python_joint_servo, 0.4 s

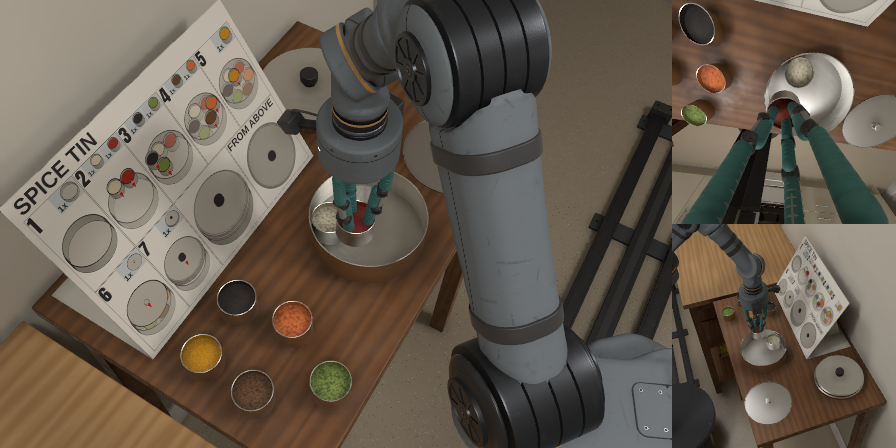R joints -25 62 31 110 -13 46 79, 482 -141 119, -1 0 -100, 80 -61 -1, 32. Torso joints 807. Camera 240 318 914, 27 -46 -85, -86 -52 0
arm.servo_j([-0.440, 1.075, 0.537, 1.919, -0.219, 0.810, 1.381])
arm.gripper.move(0.032)
torso.move(0.807)

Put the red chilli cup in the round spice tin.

arm.servo_j([-0.252, 0.927, 0.688, 1.641, -0.255, 0.949, 1.298])
